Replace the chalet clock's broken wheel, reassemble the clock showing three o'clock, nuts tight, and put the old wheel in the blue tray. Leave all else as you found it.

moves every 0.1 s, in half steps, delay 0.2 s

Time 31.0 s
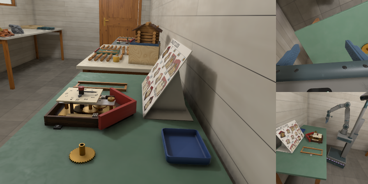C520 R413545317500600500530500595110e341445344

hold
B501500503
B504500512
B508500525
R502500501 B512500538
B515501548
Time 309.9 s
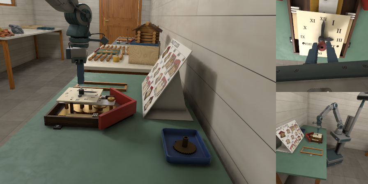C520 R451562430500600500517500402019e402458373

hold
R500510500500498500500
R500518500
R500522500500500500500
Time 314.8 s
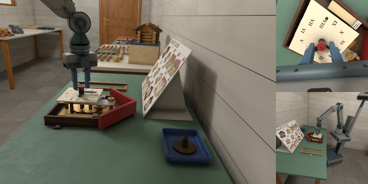C520 R451567430500600500573500568034e387456401

R500500500500386500500
R500500500501386498500
R500500500502386501500
R500500500500386500500
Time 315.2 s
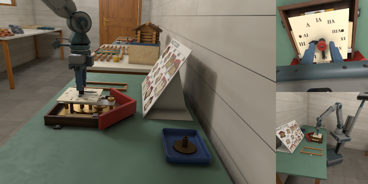C520 R451567430500600500507500600034e390456396

R500500500500386500500
R498498499500388500500
R500500500502388501500
R500500500503386500500
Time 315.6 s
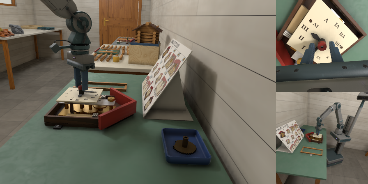C520 R451567431500600500429500570034e393456390

R500500500501386498500
R500500500501386498500
R500500500500386500500
R500500500500386500500
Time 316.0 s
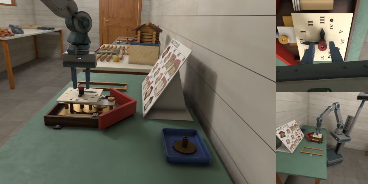C520 R451567430500600500402500482034e396456385

R500500500500386500500
R500500500500412500466
R500500500503458500500
hold
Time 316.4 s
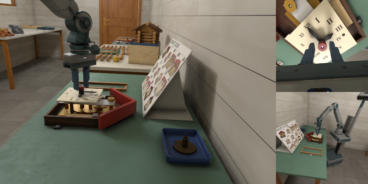C520 R451567430500600499450499414034e401458379

R499498502500500500500
R499500502500524500500
R500500500500570500500
R500500500500600500500
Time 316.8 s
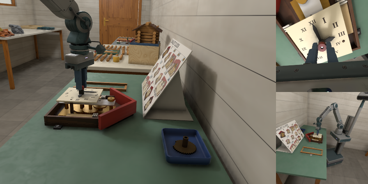C520 R451567430500600500467500406019e402458378

R499500502499610502500
R500500503499610502500
R500500503499610502500
R502500501499610502500
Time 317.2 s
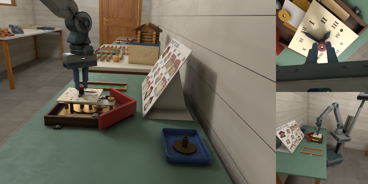C520 R451567430500600500417500445019e398457382

R502500501500610500500
R502500501500610500500
R503500503500612500500
R503500503499612502500
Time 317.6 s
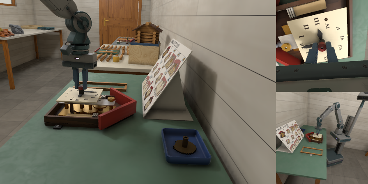C520 R450567430500600500403500524019e395456388

R503500503499610502500
R503500503500610500500
R504500501498610499500
R504502501498610499500
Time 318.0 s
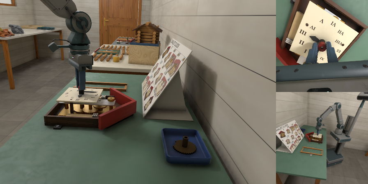C520 R450567430499600500452500588019e392456393

R504502501498610499500
R503502500498610499500
R503502500498610499500
R504502498497610500500
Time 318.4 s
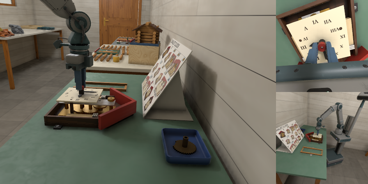C520 R450567430499600500532500595019e388456398

R504502498497612500500
R504502498497612500500
R503502497498610499500
R503502497498610499500
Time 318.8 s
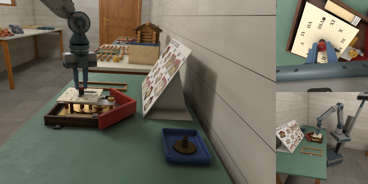C520 R450567431500600500592500540019e385457403

R503502497498610499500
R501502498497610500500
R501502498497610500500
R501502498498586499500
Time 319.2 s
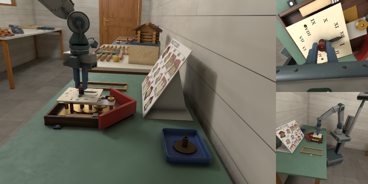C520 R450567431500600500592500460019e382458409

R501502498500542500500
hold
hold
R501502498500500500515
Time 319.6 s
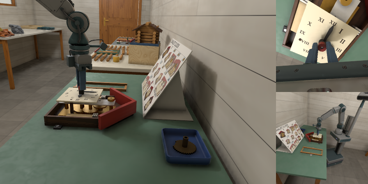C520 R451567431500600500553500415019e379460414

hold
hold
hold
R498500499500492500500
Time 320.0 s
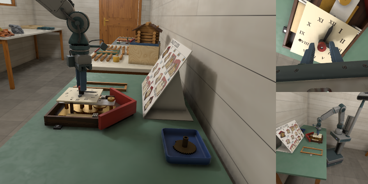C520 R451567430500600500552500415034e379460414

R500500500500452500500
R500500500500408500500
R500498500500390500500
R498498499500386500500
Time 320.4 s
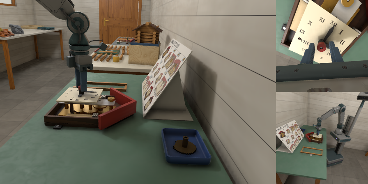C520 R451567430500600500564500424034e380460413

R500500500500386500500
R500500500503386500500
R500500500502386501500
R500498500500386500500
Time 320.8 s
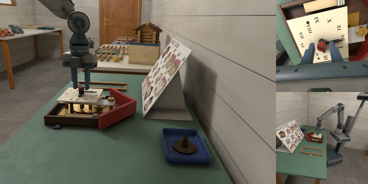C520 R451567430500600499600500497034e383458407

R500498500500386500500
R500500500502386501500
R500500500502386501500
R500500500501386498500
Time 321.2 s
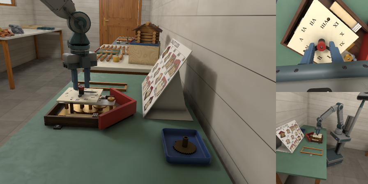C520 R451567430500600500567500574034e387456401

R500500500501386498500
R500500500500386500500
R500500500500386500500
R498500499500386500500
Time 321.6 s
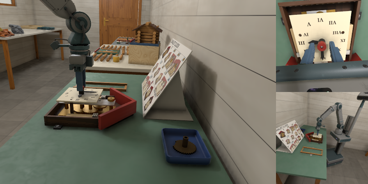C520 R451567431500600500488500599034e390456395

R500498497500388500500
R500500500502388501500
R500500500502386501500
R500500500501386498500
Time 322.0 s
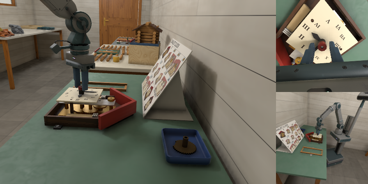C520 R451567430500600500417500556034e393456390

R500500500501386498500
R500500500500394500466
R500500500500434500500
R502498501501476498500
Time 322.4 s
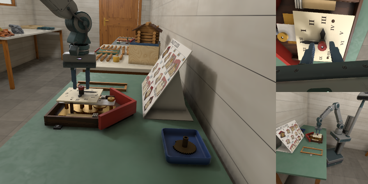C520 R451567430500600500403500475034e397456384

hold
R502500501500508500500
R502500501500550500500
R502500501500594500500
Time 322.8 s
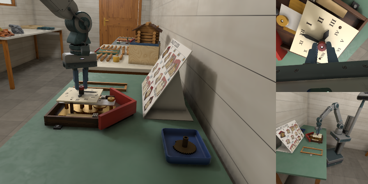C520 R450567430500600500415500447020e398457382

R503500500500614500500
R503500500499618502500
R503500500499618502500
R502500501499618502500
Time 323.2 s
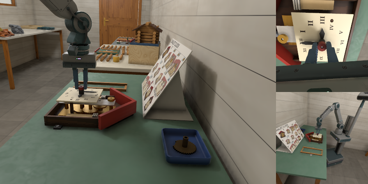C520 R450567430500600500401500490020e396456386

R502500501500620500500
R502500501498620499500
R503500500498618499500
R503500500500618500500
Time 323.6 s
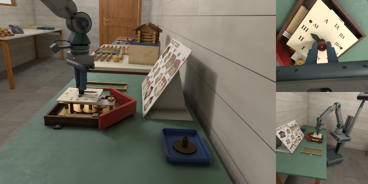C520 R450567430499600500436500577020e392456392

R503500500500618500500
R503500500499618502500
R503500500497618500500
R502502501498618499500
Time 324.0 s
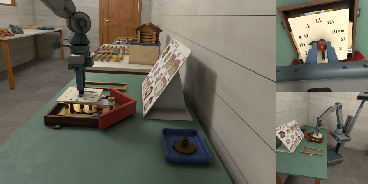C520 R450567430500600500518500598020e389456397

R502502501498618499500
R502502501500618500500
R503502500500618500500
R503502500500618500500
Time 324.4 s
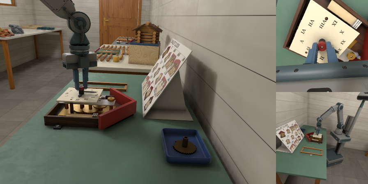C520 R450567430500600500581500558020e386457403

R503502500498618499500
R503502500497618500500
R503502500498618499500
R503502500498610499500
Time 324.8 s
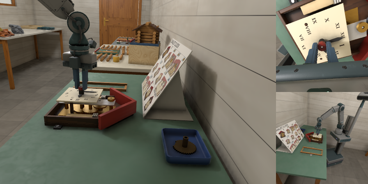C520 R450567430500600500594500465020e382458409

R503502500500570500500
hold
hold
hold
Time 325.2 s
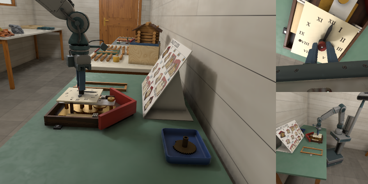C520 R450567430499600500546500411020e379460415

R503502500498500499515
hold
R500502500500500500500
hold
